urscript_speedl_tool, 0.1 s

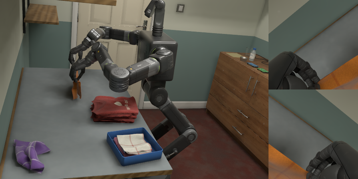R -301 634 1744, -2 100 -6, -96 -4 -28, 0, tips 17 44 122, 22 57 126, 4 54 124, -12 50 121, -27 52 109. L -248 641 1524, -5 100 5, 97 4 24, 0, tips 16 -43 122, 21 -57 125, 4 -57 125, -13 -52 122, -28 -55 109. Base. Camera 784, 5 40 92, 99 -13 0

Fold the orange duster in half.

speedl(in_tool([-0.007, 0.004, 0.017, 0.00, 0.00, 0.00]), a=5) # right
rq_move(255) # right
set_thumb([0.000, 0.000, 0.000]) # right
set_index([0.000, 0.000, 0.000]) # right
set_middle([0.000, 0.000, 0.000]) # right
set_ring([0.000, 0.000, 0.000]) # right
set_little([0.000, 0.000, 0.000]) # right
speedl(in_tool([0.008, -0.006, 0.049, -0.01, -0.02, 0.03]), a=5) # left
rq_move(255) # left
set_thumb([0.000, 0.000, 0.000]) # left
set_index([0.000, 0.000, 0.000]) # left
set_middle([0.000, 0.000, 0.000]) # left
set_ring([0.000, 0.000, 0.000]) # left
set_little([0.000, 0.000, 0.000]) # left
set_base([0.000, 0.000, 0.00])
